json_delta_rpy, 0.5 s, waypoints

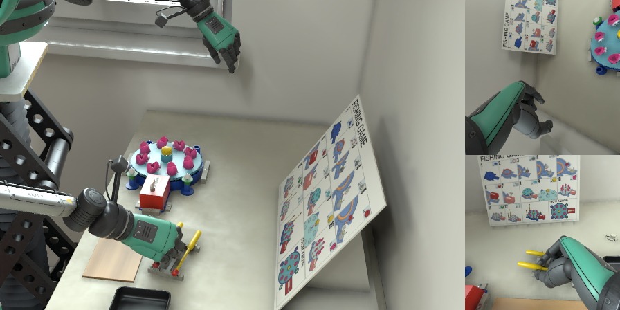R 345 -222 808, 28 60 -75, 90 -43 -1, 2, tips 15 32 124, 16 54 126, 7 44 72, -10 40 64, -21 39 58. L 481 259 996, 27 38 -88, -60 79 15, 25, tips 15 -19 124, 15 -74 126, 6 -44 74, -10 -40 66, -22 -39 60. Base. Camera 341 -1136 1549, 11 85 -51, 99 -9 5

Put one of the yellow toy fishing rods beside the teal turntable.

{"right": {"position": {"x": -5.4, "y": 76.7, "z": 69.9}, "rotation": {"roll": -12.6, "pitch": -5.5, "yaw": 23.8}, "grip": 0.00, "thumb": {"thumb_x": 1.1, "thumb_y": 12.7, "thumb_z": -3.3}, "index": {"index_x": 1.6, "index_y": -10.6, "index_z": -4.2}, "middle": {"middle_x": 0.0, "middle_y": 0.1, "middle_z": -5.4}, "ring": {"ring_x": -0.4, "ring_y": -0.1, "ring_z": -5.1}, "little": {"little_x": 1.2, "little_y": 0.0, "little_z": -3.4}}, "left": {"position": {"x": -0.4, "y": -0.1, "z": 0.3}, "rotation": {"roll": 0.6, "pitch": -0.7, "yaw": 0.1}, "thumb": {"thumb_x": 0.1, "thumb_y": 0.5, "thumb_z": 0.0}, "index": {"index_x": 0.0, "index_y": 0.7, "index_z": 0.0}, "middle": {"middle_x": 0.0, "middle_y": -0.1, "middle_z": 0.2}, "ring": {"ring_x": -0.1, "ring_y": -0.3, "ring_z": -0.5}, "little": {"little_x": 0.2, "little_y": 0.0, "little_z": 0.0}}}
